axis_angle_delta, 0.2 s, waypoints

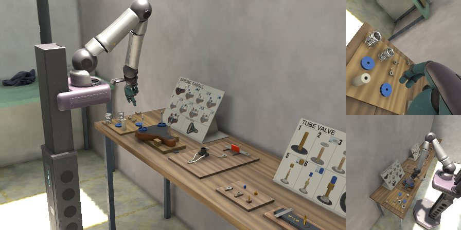R 398 191 174, 24 -6 -97, 21 98 0, 60, tips 15 9 124, 24 84 125, 7 84 125, -10 40 66, -21 40 60. Base. Camera -670 -1841 867, 52 79 -32, 83 -55 -1

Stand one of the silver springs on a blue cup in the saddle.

position: 0.4 6.4 -1.5; rotation: -0.04 -0.47 0.88 10.8; gripper: 6.0; thumb: 0.0 0.0 -0.1; middle: 0.0 -0.1 0.0; ring: 0.0 0.0 0.0; little: 0.0 0.0 0.0
base: 0.0 0.0 0.0
